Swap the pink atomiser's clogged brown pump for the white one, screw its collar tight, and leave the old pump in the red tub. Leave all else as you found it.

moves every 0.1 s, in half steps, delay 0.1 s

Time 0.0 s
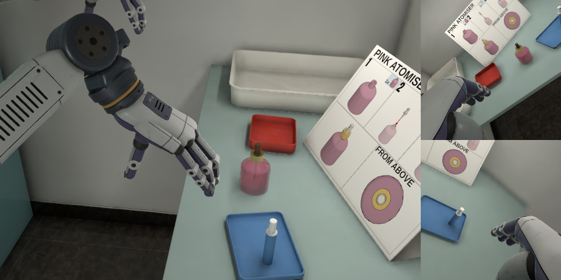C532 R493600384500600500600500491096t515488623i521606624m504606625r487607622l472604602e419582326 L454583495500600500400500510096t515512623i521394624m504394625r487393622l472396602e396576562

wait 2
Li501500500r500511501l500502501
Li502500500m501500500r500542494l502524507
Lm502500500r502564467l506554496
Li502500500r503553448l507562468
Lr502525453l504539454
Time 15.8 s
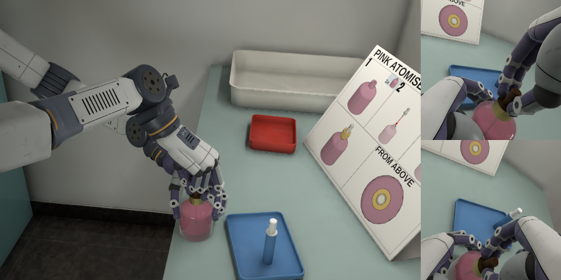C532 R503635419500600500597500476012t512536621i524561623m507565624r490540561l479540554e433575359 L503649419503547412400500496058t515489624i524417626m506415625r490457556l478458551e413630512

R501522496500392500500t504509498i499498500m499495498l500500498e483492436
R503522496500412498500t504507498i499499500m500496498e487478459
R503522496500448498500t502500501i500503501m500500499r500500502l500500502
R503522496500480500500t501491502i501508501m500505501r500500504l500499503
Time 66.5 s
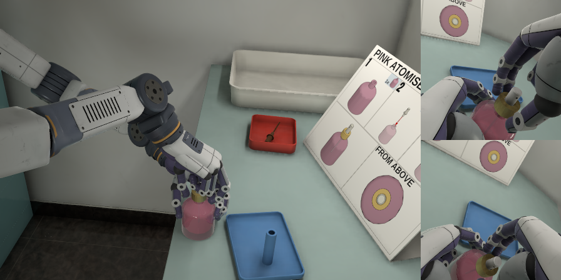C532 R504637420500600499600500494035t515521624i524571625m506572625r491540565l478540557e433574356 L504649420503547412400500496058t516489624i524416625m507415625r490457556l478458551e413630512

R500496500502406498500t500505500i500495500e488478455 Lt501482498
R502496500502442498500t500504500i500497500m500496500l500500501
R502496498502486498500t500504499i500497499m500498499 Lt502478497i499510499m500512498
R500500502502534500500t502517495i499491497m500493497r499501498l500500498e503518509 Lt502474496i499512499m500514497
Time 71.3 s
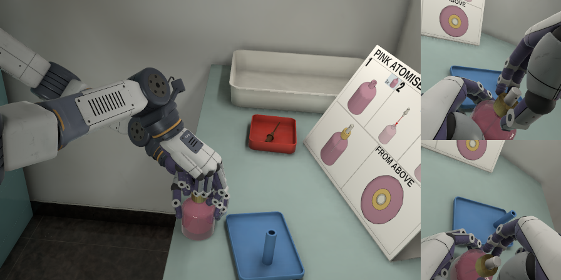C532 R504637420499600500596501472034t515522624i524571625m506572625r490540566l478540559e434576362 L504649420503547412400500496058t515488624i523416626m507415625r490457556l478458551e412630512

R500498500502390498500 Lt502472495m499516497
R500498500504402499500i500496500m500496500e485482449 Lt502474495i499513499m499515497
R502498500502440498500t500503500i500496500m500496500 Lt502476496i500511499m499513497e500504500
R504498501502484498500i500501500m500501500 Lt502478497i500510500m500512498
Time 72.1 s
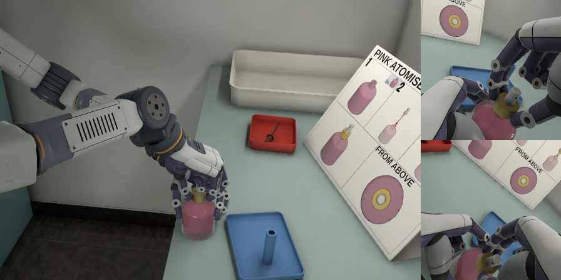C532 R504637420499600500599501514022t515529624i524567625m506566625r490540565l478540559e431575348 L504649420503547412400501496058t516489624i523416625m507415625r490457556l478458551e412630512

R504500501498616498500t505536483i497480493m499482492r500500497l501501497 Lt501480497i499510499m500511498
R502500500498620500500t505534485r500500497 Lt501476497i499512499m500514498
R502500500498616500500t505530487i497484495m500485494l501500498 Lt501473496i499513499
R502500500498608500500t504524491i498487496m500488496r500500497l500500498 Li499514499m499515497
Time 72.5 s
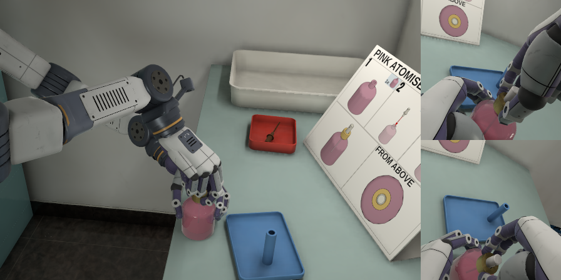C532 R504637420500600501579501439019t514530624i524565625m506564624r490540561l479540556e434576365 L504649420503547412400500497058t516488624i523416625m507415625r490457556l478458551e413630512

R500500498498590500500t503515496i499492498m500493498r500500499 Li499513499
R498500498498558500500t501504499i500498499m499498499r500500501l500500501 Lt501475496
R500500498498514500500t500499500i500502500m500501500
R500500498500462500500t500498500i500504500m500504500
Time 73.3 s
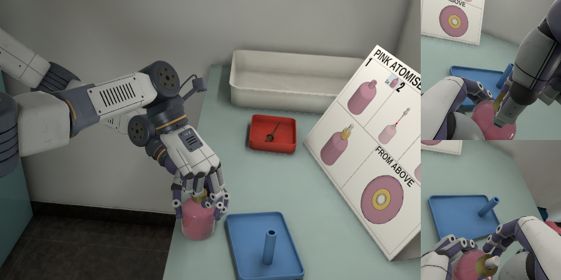C532 R504637420500600500580500440034t514522624i524571625m506571625r490540563l479540557e434577372 L504649420503547412400501497058t515488624i523416626m506415625r490457556l478458551e412630512

R498500500500380500500t500503500i500499500m501498500r500501503
R500500500502386500500t500505500i500496500m501495500
R500498502502394500500e483492436 Lt501477496i500512499
R500498502502412500500t500504500i500496500m500495500e492478464
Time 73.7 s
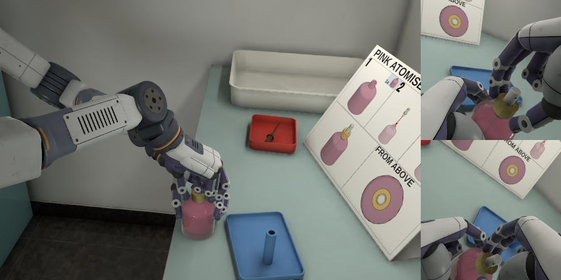C532 R504637420500600499599501516030t515525624i524569625m507569625r490541566l478539559e431575351 L504649420503547412400501496058t515488624i523416625m506415625r490457556l478458551e412630512

R502498500502448498500t500503500i500499500 Li500511499m500513498e500502500
R502498500502494498500t500501500i499500500m500499500e499496496 Lt501478497
R500498502502544500500t501512497i499495499m499495498r500500498l500500499e502518511 Lt501479497i499510499m499512498
R498502502500580500500t503527490i498487496m499488494r500500497l501500497e507526530 Lt502480498
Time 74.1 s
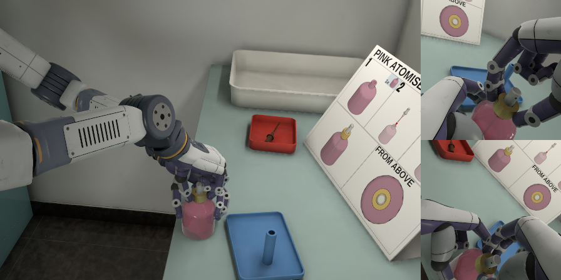C532 R504637420500600500592500540025t515527624i524568625m507566625r490541566l478539559e430572346 L504649420503547412400500496058t515488624i524416625m507415625r490457556l478458551e412630512

R500500500500602500500t505537483i498481493m499482491 Li499509500
R502500500500612500500t505533485i498482494m500484493r500500497 Lt502481498m500511498
R502500500498616500500i497481494m500483493r500500497l501501498 Lt501478497i499510500m500512498
R502498500498618500500t504530487i497483495m499484494l501501498 Lt501475496i499513499m500514497
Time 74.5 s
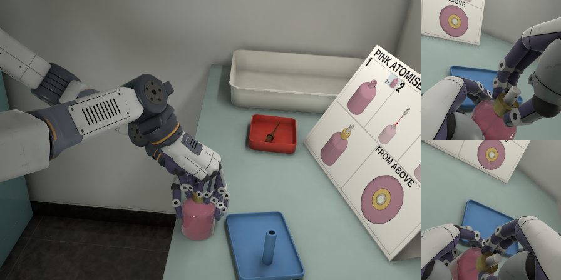C532 R504637420499600501596501472019t515531623i525565625m506565624r490541562l479539556e433575356 L504649420503547412400500497058t516488624i523416626m506415625r490457556l478458551e413630512

R502500500498614500500t503527489i497486496m499486495r500500497l500500498 Lt501472495i499514499m500516497
R502500500498606500500t503523492i498488496m499489496l500500498
R500500500498584500500t502513496i499494498m500494498r500500499l500500499
R498500500498550500500t501502500i500499500m500499500r500500501l500500501
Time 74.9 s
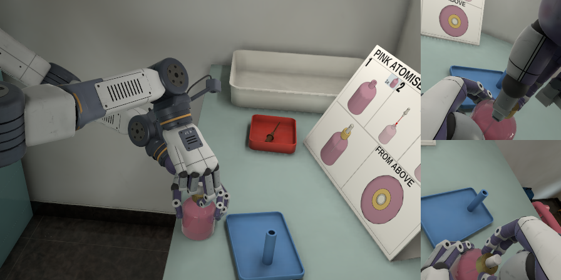C532 R504637420500600501551501414020t514530624i524565625m506564625r491540559l479540554e434577379 L504649420503547412400500497057t516488624i523416626m507415625r490457556l478458551e413630512

R500500498498504500500t501499500i500502500m500502500 Lt501474495m499515497
R500500498498454500500t500497500i500504500m500504500
R500500498500418500500t500495500i500506500m501506500r500500502l501500501 Lt501475496i499512499
R500500498500396500500t500494500m501506500l500500502e502490374 Lt501476497m500514498
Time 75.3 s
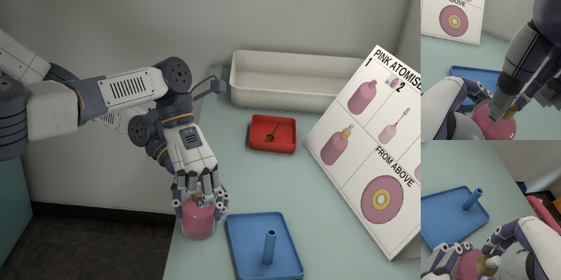C532 R504637420500600500557500418026t515526624i525568625m506567625r491540561l479540555e434577383 L504649420503547412400500497057t515488624i523416626m506415625r490457556l478458551e413630512

R500500500500386502500i499503500m500504500r500500502 Lt501477497
R498500500500380500500t501498500m500501500r499500502 Lt502479497i500511499m500513498
R498498500502380500500t500505500i499496500m500496500r499500504l500499503 Li500510499m500512498
R498498500502388500500
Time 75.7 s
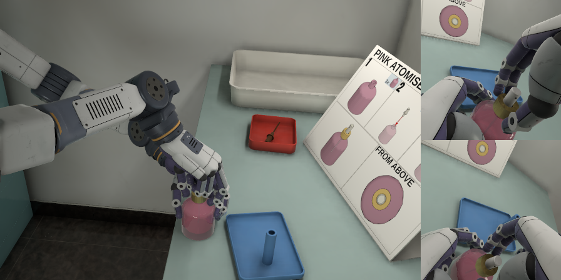C532 R504638420500600499598500482035t515521624i524572625m506572625r490540563l479540557e433575359 L504649420503547412400500497058t515489624i523416626m507415625r490457556l478458551e413630512

R500498502502400500500m500496500r500500502e486488445
R500500502502420500500t500504500i500496500m500496500e493476470
R502498500502456498500t500501500i500499500m500499500
R502498500502500498500t501513497i499494499m499494498r500500498l501501499e497500495
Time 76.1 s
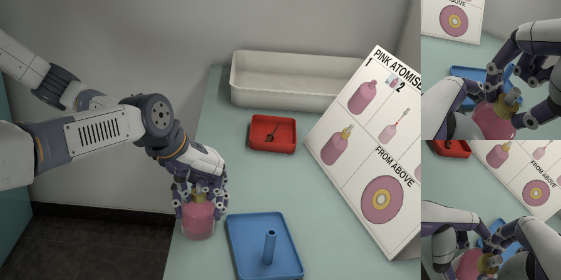C532 R504638420500600499590501543025t515527624i524567625m507567625r490540566l478539559e430573347 L504649420503547412400500497058t516488624i524416625m507415625r490457556l478458551e412630512

R500500500502548500500t503527490i498487496m499488495r500500497l501501498e502524511 Le500498500
R500500500500582500500t505537483i498481493m499483492l501500497
R500500502500602500500t504533485i498482494r500500497l501500497
R502498502498612500500t504532486i498482494m500484493r500500497 Lt501477496i499511499m499513497
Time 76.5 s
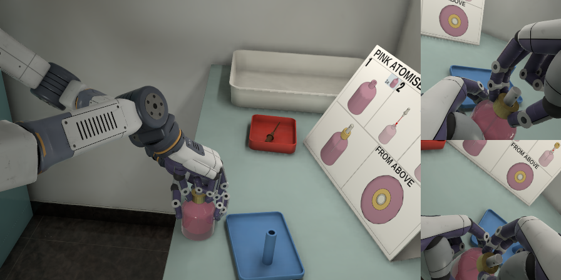C532 R504638420499600500600501509020t515531623i524566625m506565624r490540563l479539557e431575349 L504649420503547412400500497058t516488624i524416625m507415625r490457556l478458551e413630512

R502498500498618500500t504529488i497483494m500485494l500500498
R502498500498618500500t503524491i497487496m500488496r500500497l500500498
R502498500498612500500t503520493i498489497m499490497l500500498
R502498500498604500500t502516495i498492498m499492498r500501497l500501498
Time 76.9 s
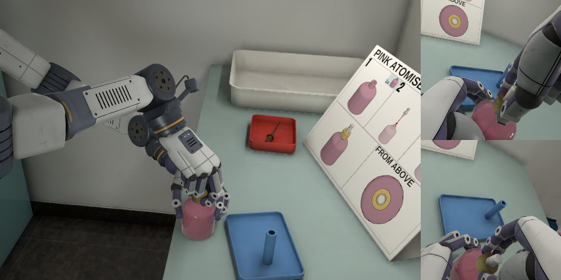C532 R504638420500600501576501435020t514530624i524566625m507565625r490540560l479539554e434575368 L504649420503547412400500497058t516488624i524416625m507415625r490457556l478458551e413630512

R500500500498582500500t501508498i499496499m500496499r500500499l500500499 Lt501479497
R498500498498546500500t500501500i500500499m501500500r500500501l500500501
R498500498498518500500t500499500i500502500m501502500
Rt500497500i500504500m500504500r500500502 Lt501480498i499510500m499512498
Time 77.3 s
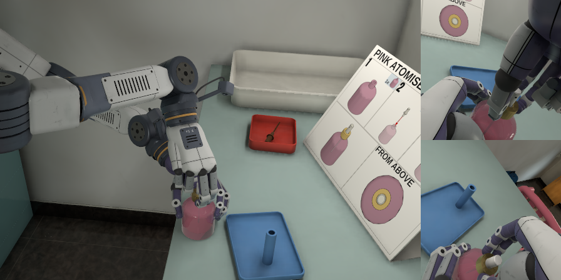C532 R504638420500600500538500408023t514528624i524566625m507565625r490540559l479540553e433578387 L504649420503547412400500497058t516488624i524416625m507415625r490457556l478458551e413630512

Rt501494500i500506501m500506500r500500502l500500502 Lt501481498
Rt501494500r500500503l500500503 Li499509500m500511498
Ri500502500r500501503 Lt501477497i499511499m500513498
R500498500500492500500t500499500r500501503l500500503 Lt502472495i499513499m500515497
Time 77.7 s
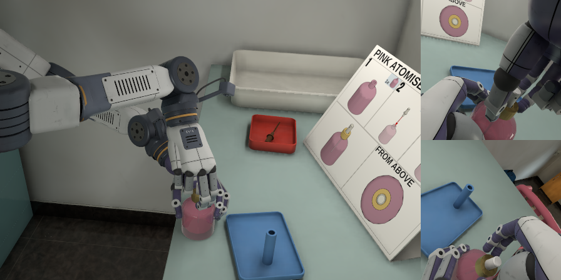C532 R504638420500600500537500407035t515522624i524572626m507571625r490540562l478539556e433578388 L504649420503547412400501496058t516489624i523416626m507415625r490457556l478458551e412630512

R502498500500462500500r500500502e508498446
R502500500500428500500t500501500r500500502
R498500498500404500500l501500501 Lt502474496
R498500498502392500500r500500501 Lt502476496i499512499m499514497
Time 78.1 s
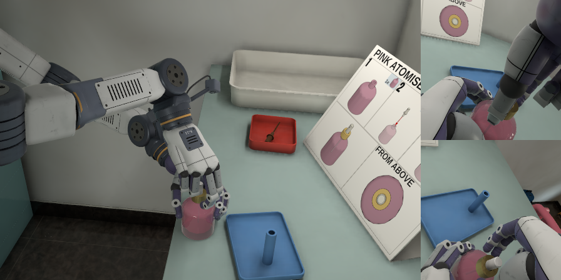C532 R504638420500600500565500424035t515522624i524572625m507572625r490540565l478539558e434577379 L504649420503547412400501496057t516488624i523417626m507415625r490457556l478458551e412630512

R498500500502384500500 Lt502477497i500511499m499513498
R500500502502382500500l500500501e481498389 Lt501478497i500510499
R498500500500384500500t500504500i500496500m500495500 Lt501479497m500512498
R498500500500394500500 Li499509499
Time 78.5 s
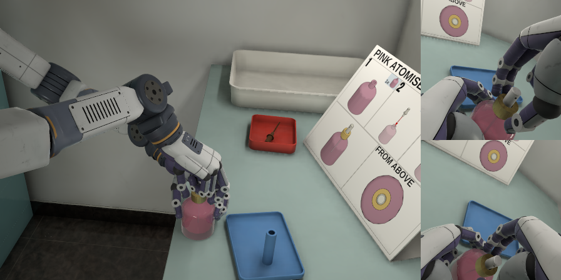C532 R504638420500600500600500494035t515522624i524572625m507572625r490540566l479539559e433574356 L504649420503547412400501496058t515489624i524417625m506415625r490457556l478458551e412630512

R500500500502408500500t500504500i500496500m499495500e487476457 Lt501480497m500511498
R502500500502442500500t500504500i500496500m499496500
R504498501502482498500i500501500m499500500
R500502502502530500500t501507498i499496499m500496498l500500499e501518506 Lt502478497m500512498
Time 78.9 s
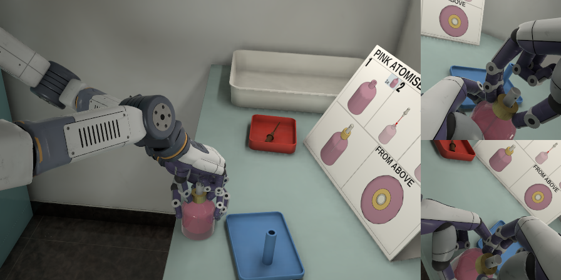C532 R504638420500600499589500545025t515527624i524567625m506566625r490540566l479539560e430572347 L504649420503547412400501496058t515489624i523417625m507415625r490457556l478458551e412629512

R500500500502568500500t502521493i498490497m500490496r500500497l500500497e506522521
R500500502500592500500t504533486i498483494m500484493 Lt502477497i500511500
R502500502500608500500t505534485i498482494m499483493l501500497
R502498502498616500500i498481494m499483493r500500497l501501498
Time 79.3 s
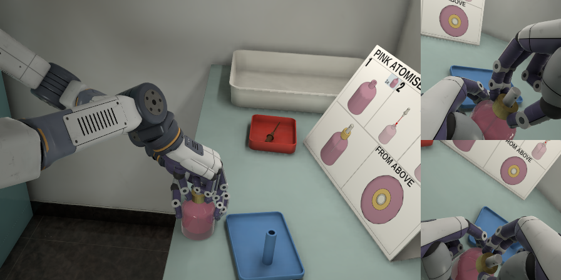C532 R504638420499600500600501499020t514530623i524566625m506565624r491540563l479539557e431575351 L504649420503547412400500496058t515488624i523416625m507415625r490457556l478458551e412630512

R502498500498618500500t505532486i497482494l501501498
R502498500498616500500t504528488i497485495m500486494r499500497l500500498e507524621 Lt502474496i499513499m499515497
R502498500498610500500t503523492i498488497m500489496r499500497l500500498 Lt502473496
R500500500498598500500t502516495i499492498m501493497r500500498 Lt501473495i499514498
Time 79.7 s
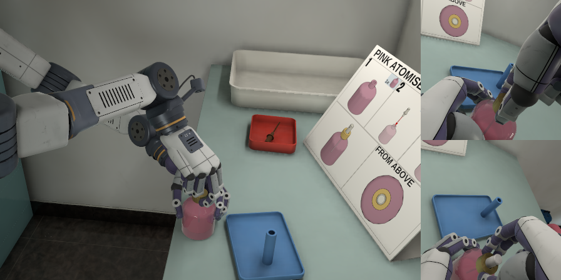C532 R504638420500600501570501428020t514530623i524565625m505564625r490540560l479540555e434577370 L504649420503547412400500497057t516488624i524416626m507415625r490457556l478458551e413630512

R498500500498564500500t501506499i500497499m500497499r500500501l501500500
R498500500498524500500t500499500i500501500m500501500r501500502l501500501 Lt501474496
R500500498498472500500t500498500i500503500m499503500 Lt501476496i499513499
R500500498500430500500t500496500i500505500m500505500l500500501 Lt501477496i499511499m500514497
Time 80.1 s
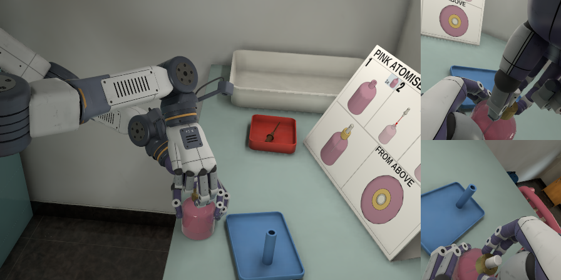C532 R504638420500600500541500409023t514527624i524566625m505565625r491540560l479540554e433579387 L504649420503547412400500497057t516488624i524416625m506415625r490457556l478458551e413630512

R501500496500404500500t501494500i500506500m500506500r500500502l500500502 Lt501479497i499510500m500512498
R498500498500390500500t501494500i500503500m501505500r499500502l500499502e497492371 Lt501480497
R498498500502384500500l500499503 Lt501481498i499509500
R498500502502380500500t500499500r499500502 Lm499511498
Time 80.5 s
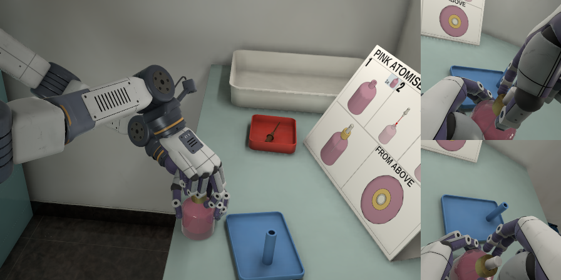C532 R504638420500600499589500455035t515521624i524572625m506571625r491540562l479540556e434577367 L504649420503547412400501496058t515488624i523416626m507415625r490457556l478458551e412630512

R498498500502386500500t500505500i500496500m500496500r500500503l500500503 Lt502478497i499511499m499513498
R498500500500394500500r500500503 Lt502475496i499512499m499514498
R500498500502406500500i500496500m500496500e489476457 Lt502473495m500515497
R502498500502442498500t500503500i500496500m500496500 Lm500514497
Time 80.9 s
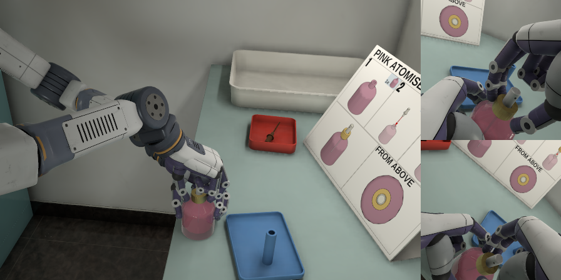C532 R504638420499600499596501529029t515525624i524568625m506568625r490540566l479539559e431576349 L504649420503547412400501496058t515489624i523417626m506415625r490457556l478458551e412630512

R504496499502484498500t500503500i499500500m501500500 Lt502475496
R500500502502534500500m500501500e503516509 Lt502476496
R500500500500574500500t500502500i499497500m500498500e507522528 Lt502478497i500511499m500513498
R500500502500600500500t502517495i499489497m499491497r500500498l500500498 Lt502479497i500510499m500512498
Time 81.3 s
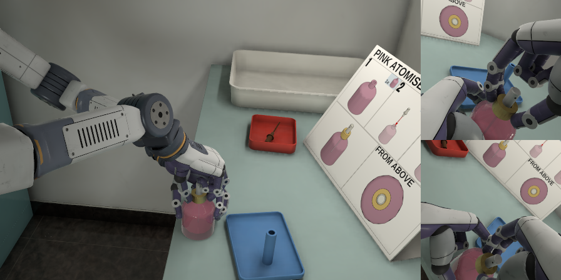C532 R504638420499600500595501530026t515527624i523568625m506568625r490540566l479539560e430574347 L504649420503547412400501496057t515488624i523417626m507415625r490457556l478458551e412630512

R502500502500612498500t504531487i498482494m499483493r500500497
R502500500498616498500t505538482i497480492m499481491l501500497 Lt502480497i499509499m499511498
R502498500498618500500t505533485i497483494m500485493r500500497
R502498500498614500500t504532486i498482494m500485494r500500497l501501497 Lt501481498
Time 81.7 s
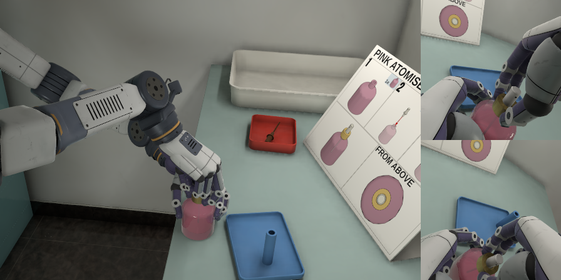C532 R504638420500600501590500457019t515530623i523565625m505564624r490540563l479539557e433576360 L504649420503547412400500497058t516488624i523416625m507415625r490457556l478458551e413630512

R500500500498608500500t504528489i498484495m501487495 Lt500479497i499511499m500513498
R500500500498592500500t502517494i499490497m500492497l500500499 Lt500476496i499512499
R500500498498556500500t501504499i499498499m500498499r500500501l500499501
R500500498498512500500t501499500i499502500m499501500r500500502
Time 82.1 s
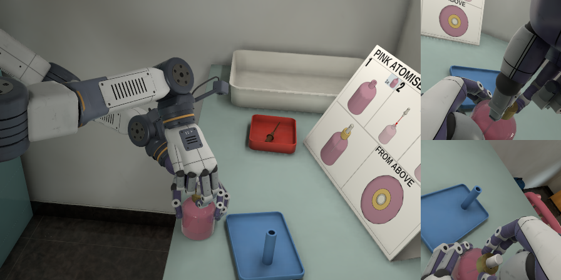C532 R504638420500600501542500409020t514529623i524565625m506564625r490540561l479540555e433578384 L504649420503547412400500497057t516488624i523416625m507415625r490457556l478458551e413630512

R500498498500462500500t501497500i499504500m499503500 Lt501477496
R500498498500424500500t501495500i499506500m500505500l500500501e511494402
R498500498500400500500t500495500i500506500m501507500r500500502l500500502 Lt501479497i500511499
R498500500500388500500t500495500i501503500m501504500
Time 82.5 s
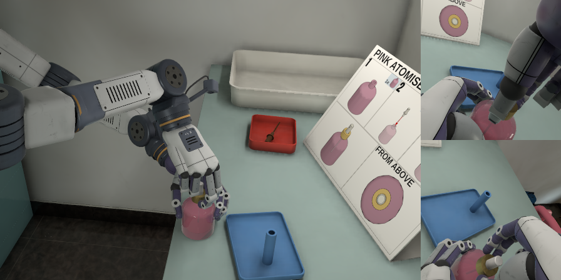C532 R504638420500600500568500426030t515524624i523570625m505568625r490540563l479539557e434578378 L504649420503547412400500497057t516488624i523416625m507415625r490457556l478458551e413630512

R498500500500382500500t500498500r500500502l500500502 Lt501480498i500509500m500512498
R498500500500378500500t500502501m500499501r500500502l500500502 Lt501482498m499511498
R498500500502386500500t500505501i500496501m500496501 Li499508500
R500498500502398500500i500496500 Lt501480498i499509500
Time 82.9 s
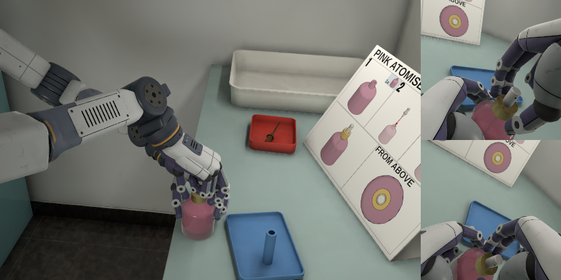C532 R504638420500600499600500498034t515522624i524572625m506571625r490540565l478539559e432576355 L504649420503547412400501496058t515489624i524417626m507415625r490457556l478458551e412630512

R500498502502414500500t500505500i500495500m500495500 Lt501477497i499510499m500512498
R502498502502448498500i500496500 Lm500513498
R500498500502486498500t501512497i499493499m500494498r500501499l501500499 Lt502474496i499512499m500514497
R500500502502528500500t502527490i498486496m500488495r500500497l501500497
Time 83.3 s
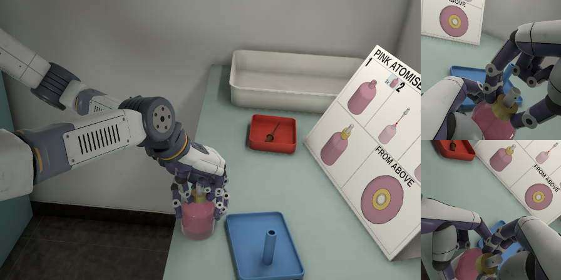C532 R504638420500600500590500544024t515527625i524567626m506566625r490540566l478539560e430576346 L504649420503547412400501496058t515489624i523417625m507415625r490457556l478458551e412630512

R500500500500558500500t504537483i497482493m500483492 Lt502476496i499511499
R500498502500572500500t504534485m499485493r500500497 Lm500513497
R502498500500574500500t505535484i497481493m499483492r500500497l501500497
R502498500500574500500t505533485i498482493m499484492 Lt501478497i500511499
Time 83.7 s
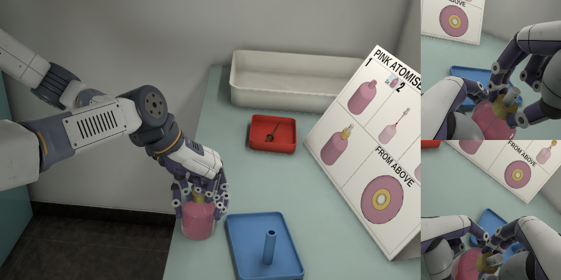C532 R504638420500600500600500507019t514531624i524566625m506565625r491540562l479539557e431575350 L504649420503547412400500497057t516488624i523416625m507415625r490457556l478458551e413630512

R502498500498574500500t505531487i498483494m500485494r500500497 Lt501479497i500510499m499512498
R500498500498576500500t504527489i498485495m500487495r499500497l500500498
R500498500498576500500t504525491i497487496m500489496l500500498 Lt500480497
R500498500498576500500t504522492i497489497m500490496r500501498 Lm500512498
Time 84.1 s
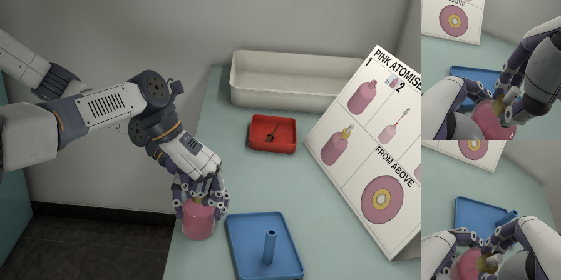C532 R504638420500600500590500457019t514530624i525565625m506564625r490540559l479539554e434575361 L504649420503547412400500497058t516488624i524416625m506415625r490457556l478458551e413630512

R500498500500568500500t504519493i498490497m500491496l500501498 Lt500481498
R500500500500542500500t503517494i498490497m500492496r500501499
Rt503516495i499491497m500493497r499501499e500512520 Lt500480498
Rt504518494i498491497m500492497r499501499l500501499 Lt500478497
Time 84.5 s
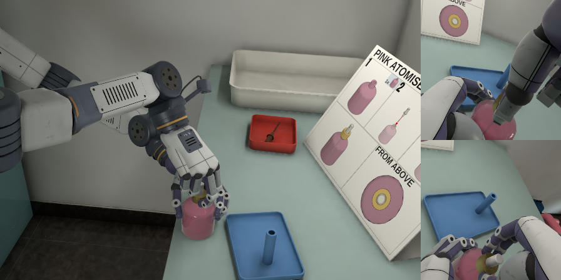C532 R504638420500600500568500427020t514529624i524565625m506565625r490541557l479540552e434577374 L504649420503547412400500497058t516488624i524416625m507415625r490457556l478458551e413630512

Rt505525491i498488496m500489496 Lt501477497i499511500m499513498
Rt505527490i498487496m500488495r500502499l500501500 Lt501476496i499512499
Rt506529488i498485495m500487494l500501500 Lm499514497
R500498500500508500500t506530488 Lt501474496
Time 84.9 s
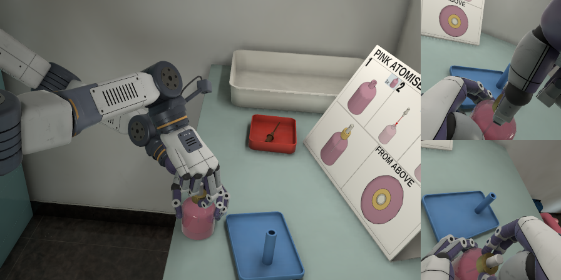C532 R504638420500600500568500427020t514530624i524565625m506564625r490542556l478541551e434578374 L504649420503547412400500497057t516488624i524416626m506415625r490457556l478458551e413630512

R502498500500534500500t506529488m499487494
R502498500500556500500t506529489 Lt501476496
R500498502498544500500 Lt501477496
Rt508527490i497487496m499488495
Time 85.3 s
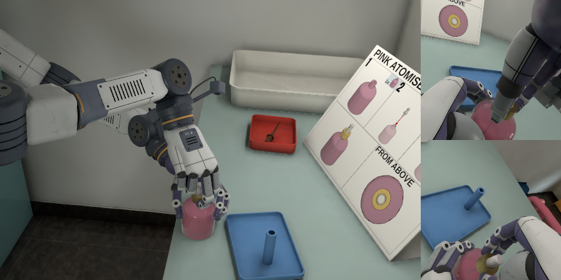C532 R504638420500600500548501412020t512530624i525564625m506565625r490543556l478542551e434578382 L504649420503547412400500497057t516488624i524416625m506415625r490457556l478458551e413630512

R498498498t509526490i497489496
Rt510524492m500489496 Lt502478497i499510499m500513498
Rt509521493i498490497m500490496 Lt502480497m500512498
Rt505511497i499495498m500495498 Lt502480498i499509500
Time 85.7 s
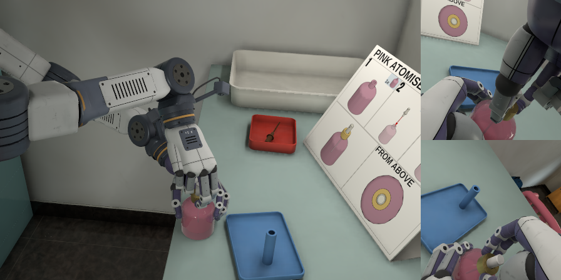C532 R504638420500600500545500411020t512530624i524564625m506565625r490543556l478542551e433579385 L504649419503547412400500497057t515488624i524417625m507415625r490457556l478458551e413630512

Rt499500500i501500500m499500500 Lt502481498m499511498
Rt500498500i500502500m500502500 Lt501481498
Rt500496500i500504500m500504500 Lt501479497i499510499m499512498
Rt502494500i499507500m500507500r500499502l500499502 Lt501475496i499512499m500514498
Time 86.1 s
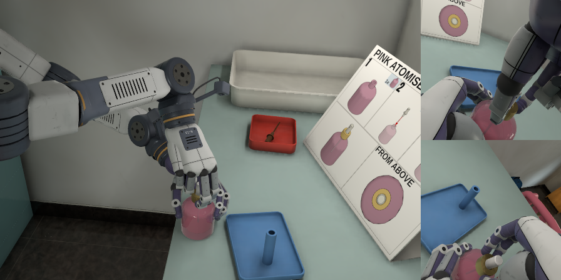C532 R504638420500600500545500411024t511527624i525566625m505566625r490543556l478542551e433579385 L504649420503547412400500497058t516489624i523416626m507415625r490457556l478458551e413630512

Rt503495500i499505500m500504500r500497504l501498503 Lt501473495m500514497
Rt503497500m501502500r500498506l501498505 Lt502474496
Ri500501500m501501500r500499503l500499503 Lt502476496i499511499
R500494500t501497500i500504500m501504500r500500502 Lt502477497i499510499m499512498
